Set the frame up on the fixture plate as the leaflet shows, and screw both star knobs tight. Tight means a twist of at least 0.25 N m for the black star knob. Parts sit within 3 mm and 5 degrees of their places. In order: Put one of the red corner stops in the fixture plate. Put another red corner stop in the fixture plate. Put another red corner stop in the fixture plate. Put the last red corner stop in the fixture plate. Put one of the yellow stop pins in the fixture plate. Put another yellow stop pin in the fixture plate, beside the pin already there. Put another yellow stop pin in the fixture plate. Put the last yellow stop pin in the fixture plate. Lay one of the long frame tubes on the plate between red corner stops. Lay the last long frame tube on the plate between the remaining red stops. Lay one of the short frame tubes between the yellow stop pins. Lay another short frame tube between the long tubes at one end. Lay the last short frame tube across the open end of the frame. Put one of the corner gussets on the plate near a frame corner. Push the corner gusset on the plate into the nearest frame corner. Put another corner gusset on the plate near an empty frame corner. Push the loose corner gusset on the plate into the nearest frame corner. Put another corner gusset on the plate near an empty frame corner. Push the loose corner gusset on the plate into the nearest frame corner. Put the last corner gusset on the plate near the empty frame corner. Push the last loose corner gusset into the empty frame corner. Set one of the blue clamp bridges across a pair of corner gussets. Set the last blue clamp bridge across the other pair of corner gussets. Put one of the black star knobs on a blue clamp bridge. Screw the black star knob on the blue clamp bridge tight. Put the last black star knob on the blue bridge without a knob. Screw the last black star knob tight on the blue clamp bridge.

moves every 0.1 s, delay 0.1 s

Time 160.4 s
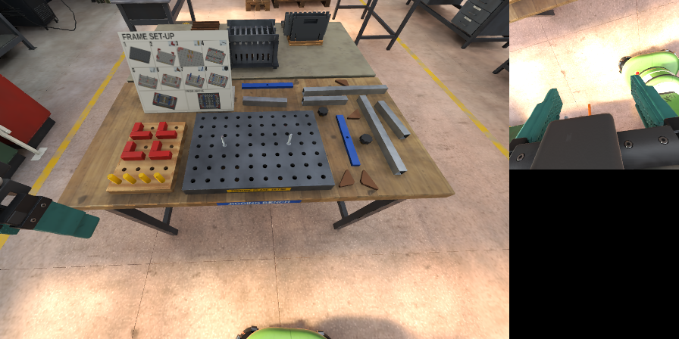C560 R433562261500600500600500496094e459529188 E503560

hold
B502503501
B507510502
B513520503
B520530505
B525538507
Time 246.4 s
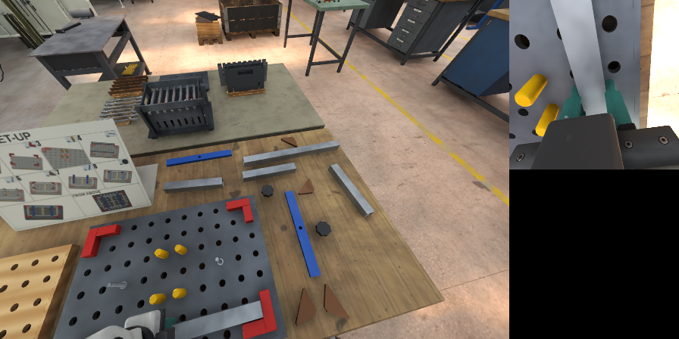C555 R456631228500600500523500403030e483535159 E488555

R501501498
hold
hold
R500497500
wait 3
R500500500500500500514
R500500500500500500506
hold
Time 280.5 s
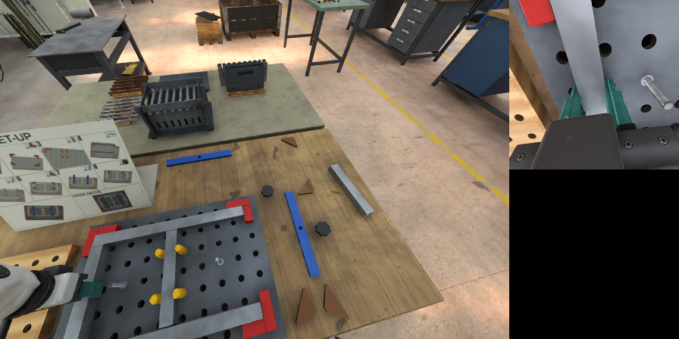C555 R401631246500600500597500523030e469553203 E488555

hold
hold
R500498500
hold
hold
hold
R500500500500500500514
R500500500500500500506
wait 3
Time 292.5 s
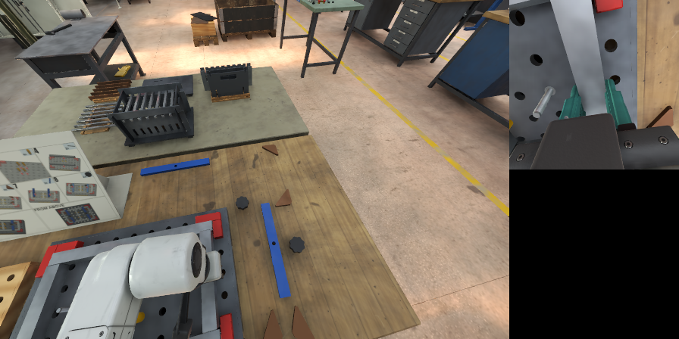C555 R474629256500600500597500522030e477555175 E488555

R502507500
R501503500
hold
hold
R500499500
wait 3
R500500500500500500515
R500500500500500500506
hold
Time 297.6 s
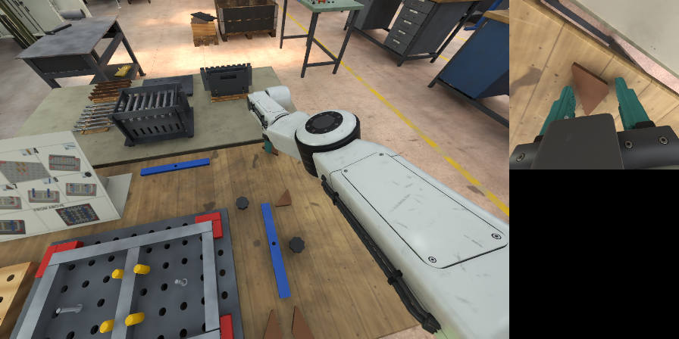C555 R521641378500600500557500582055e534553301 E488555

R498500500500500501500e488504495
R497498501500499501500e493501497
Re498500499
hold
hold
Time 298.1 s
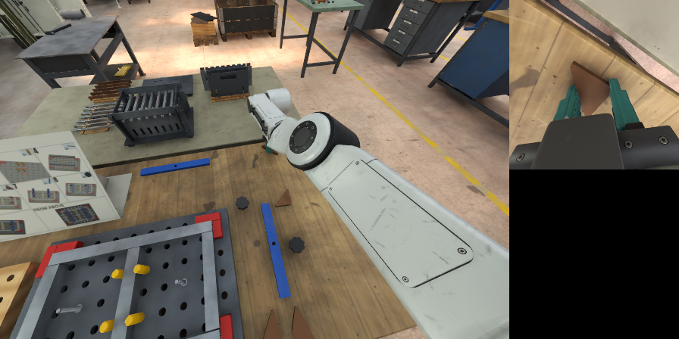C555 R521642378500600500556500583041e531555300 E488555

hold
hold
R499494502501500500500e500500500
R499491502e498501499
R499492499500500500500e495502498
R500495497
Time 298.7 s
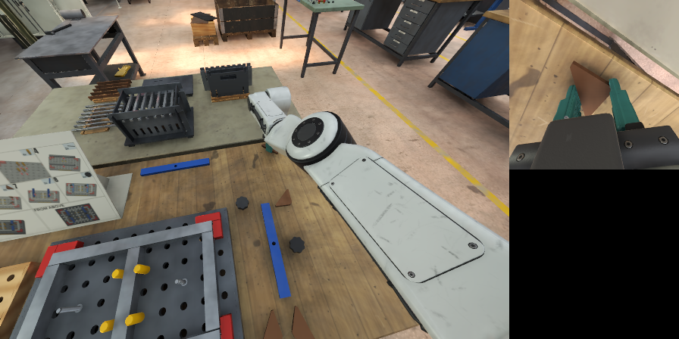C555 R521640378500600501556499583041e530555299 E488555

R500494497
R500493498
R500492499
R500492499499500500500
R499492499
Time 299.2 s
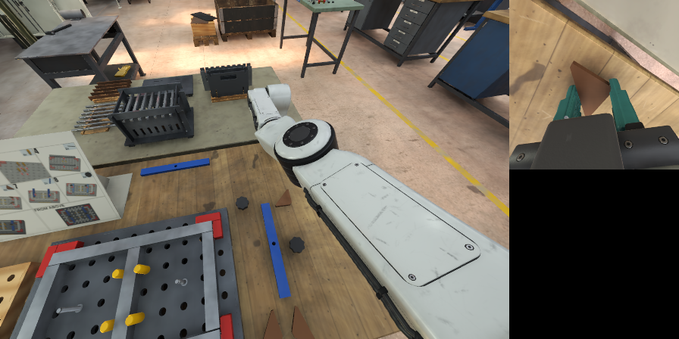C555 R521637377500600500557500582041e525556297 E488555

R496490494
R489487484
R484485474e450507472
R479487464e446508463
R473490453e445511455
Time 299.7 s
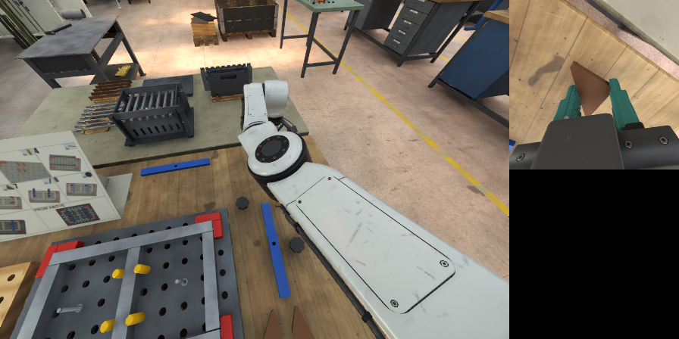C555 R516631369500600500557500582041e506559286 E488555

R468491448500499499500e448511449
R468491447e455509448
R468492447499499500500e462507449
R468492446e467506449
R468492447e471504447
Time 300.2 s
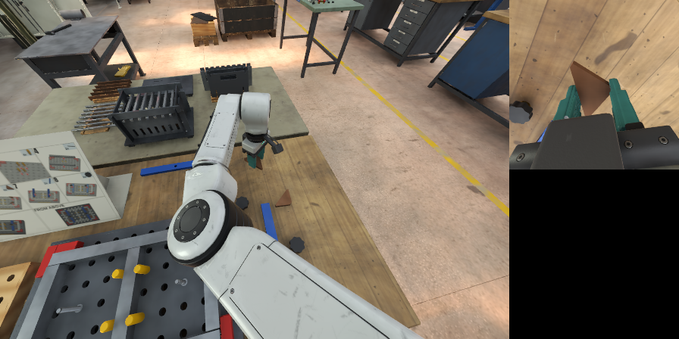C555 R499626339500600501555500583041e483564258 E488555

R468492447e476503447
R468491448499499500500e479500446
R467491447e483500446
R467491447e485496446
R468492447500499499500e487491446
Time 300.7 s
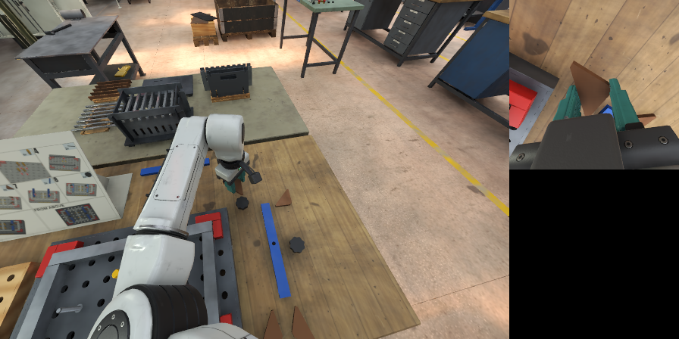C555 R484623314500600500555500584041e473564229 E488555

R468491448e490490446
R467492447e495493447
R467491447e499493448
R468491448499499500500e502493450
R471492452e504493456
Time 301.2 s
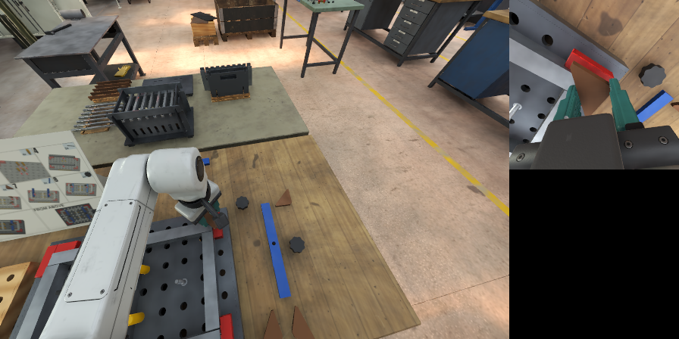C555 R467619286500600501554499584041e471560201 E488555

R474495458e506495462
R482502470e506498473
R490509483e505502486
R496508494e502502495
R499503498
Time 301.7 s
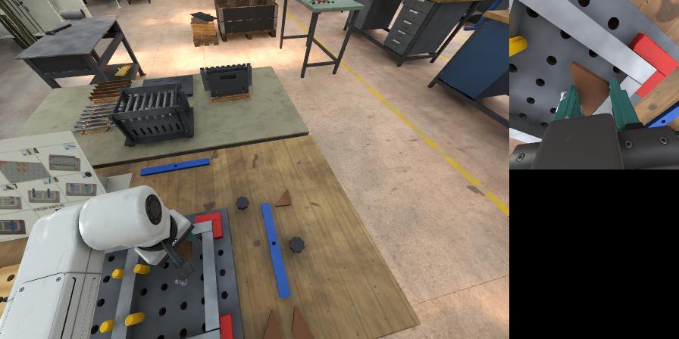C555 R458620270501600500553500585041e474560189 E488555

hold
hold
R501509499
R503518498500500501500
R503522499
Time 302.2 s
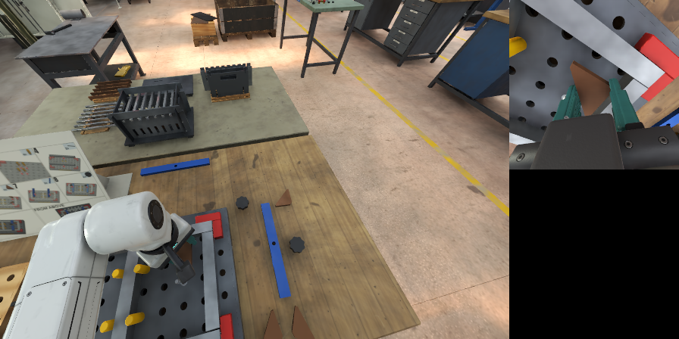C555 R458624269500600500553500585041e475562188 E488555

R501521500
R500517500
R500513500500500500514
R501507500500500500507
hold
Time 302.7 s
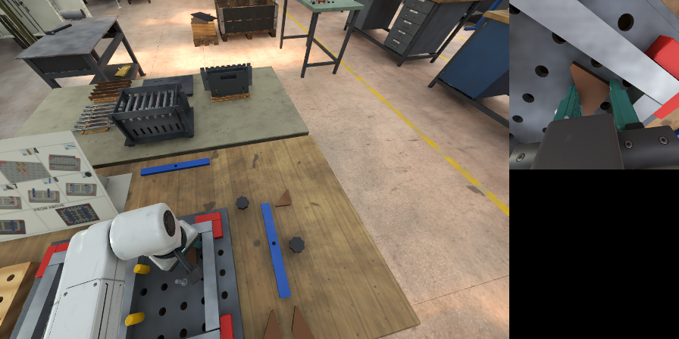C555 R458632269500600500553500585041e476566189 E488555

hold
R499498500
R498491500
R497484498
R491486488e499490489
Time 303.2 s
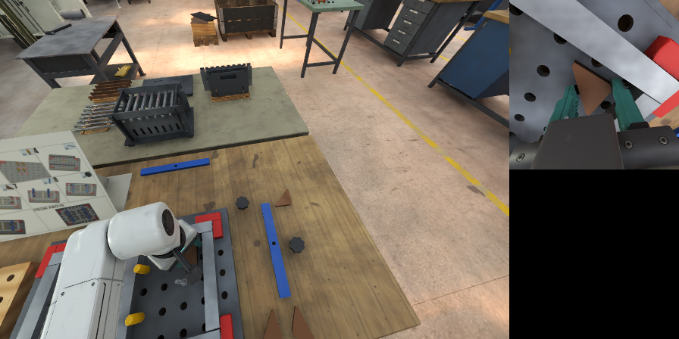C555 R457629269500600500553500585048e476565189 E488555

R485493477e503492481
R482500471e506495478
R483504474e507499481
R490510484e505502489
R497515495
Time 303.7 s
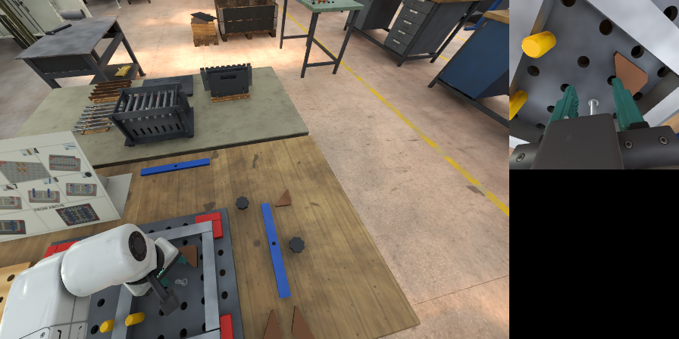C555 R450629257500600500553500585048e478563180 E488555

R503511505500500500500
R506503510
R509500513
R509500513
R507500511
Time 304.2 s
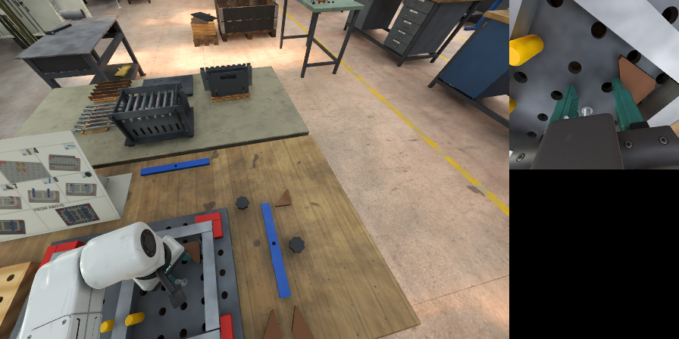C555 R453632262500600500553500585047e478565183 E488555

R505499508
R503500505
hold
hold
hold
R500495498
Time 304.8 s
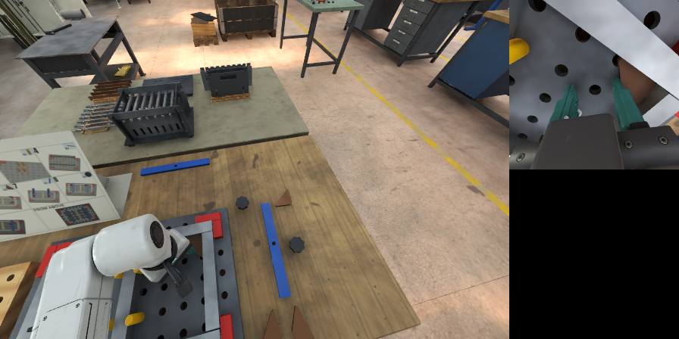C555 R454632264500600500553500585048e477565185 E488555

R499490497500500500508
R499479498
R501471500500501500500e494484498
R507468505500505500500e493483500
R516472511500511500500e492485505
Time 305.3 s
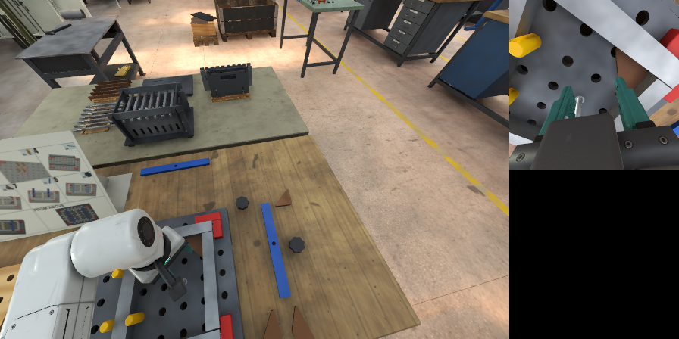C555 R455621264500600500556500583056e475560184 E488555

R531484520500517500500e493493512
R543497528500523500500e493499522
R550505533500529500500e493502530
R552506534500533500500e493504535
R554506534500535500500e493502540
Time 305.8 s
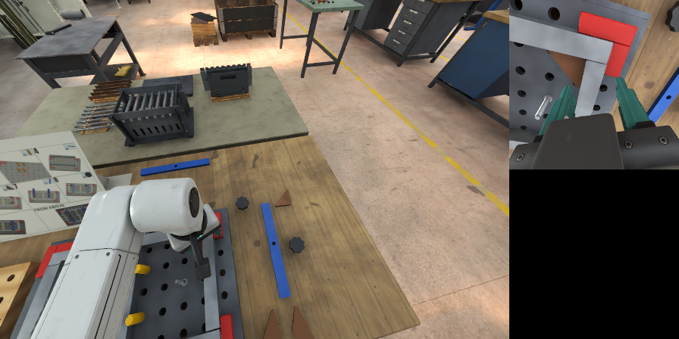C555 R477619279499600500586500551056e471559196 E488555

R554507534500537499500
R553506534500538499500
R553506534500538500500
R554506535500536500500e502499556
R554506535500534500500
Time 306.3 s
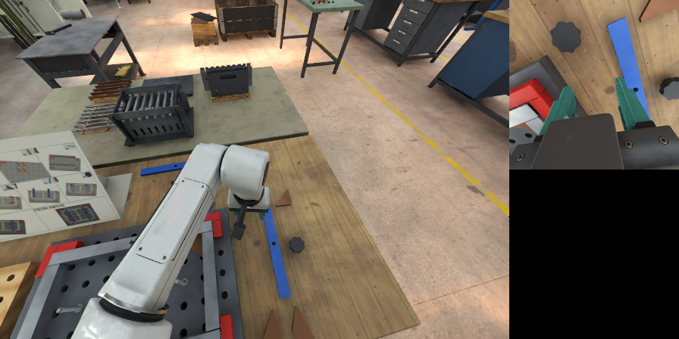C555 R505622298500600500599500484056e470559223 E488555

R552506534500531500500
R550506532500527499500
R544505528501521499500
R535504523501514500500e515500537
R520502513501507500500
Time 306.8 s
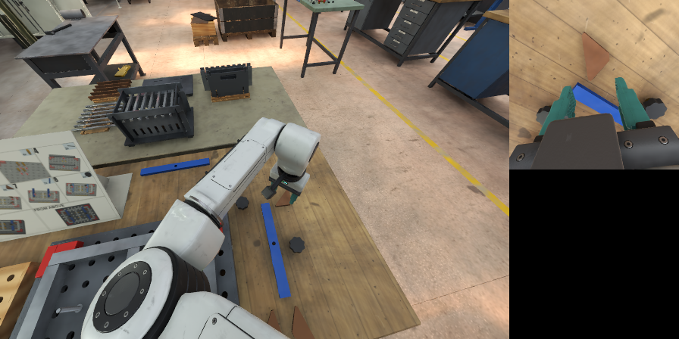C555 R529625313500600500582500443056e477560249 E488555

R507500504
R500499500500500500500
R500499500
hold
R500502499
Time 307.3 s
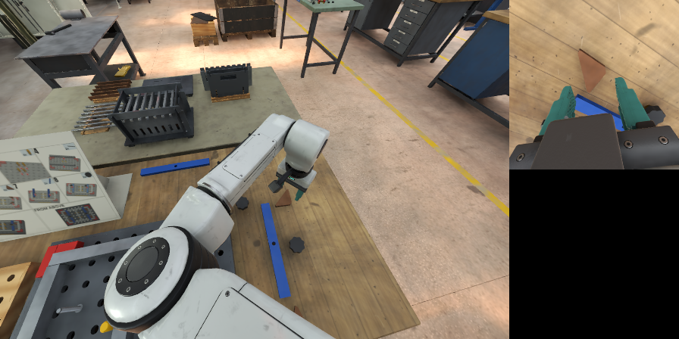C555 R531625315500600500581500442056e478560251 E488555

R500511500
R500521500500501500500
R500528500
R500530500
R500527500500501500500
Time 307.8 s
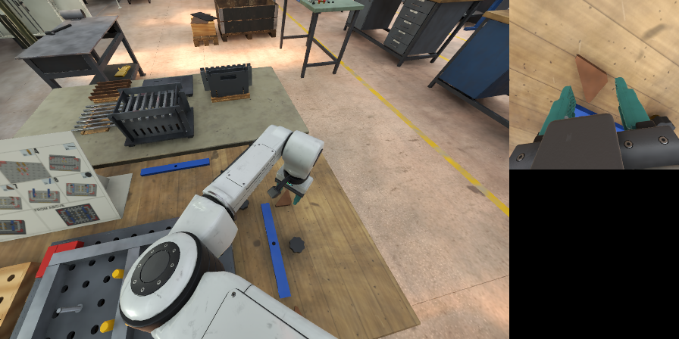C555 R531637315500600500581500441056e480566250 E488555

R500521500500501500474
R500511500500500500500
R500504500
hold
hold
